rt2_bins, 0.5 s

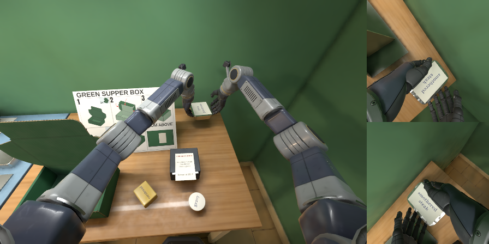R 712 -110 1003, 11 83 -55, 38 -54 -75, 18, tips 60 94 84, 32 131 109, 5 122 125, -19 113 120, -41 93 104. L 710 -84 1001, 33 -77 -55, -22 -62 75, 17, tips 60 -94 83, 32 -130 111, 5 -123 125, -19 -113 120, -41 -94 104. Base. Head 0 45. Camera 117 -1 1459, 70 0 -71, 0 -100 0

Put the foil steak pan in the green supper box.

0 93 130 169 128 128 121 214 128 128 128 128 128 128 128 128 128 128 129 128 128 128 128 93 130 169 129 128 121 214 128 128 128 128 128 128 128 128 128 128 128 128 128 128 128 128 128 128 128 128
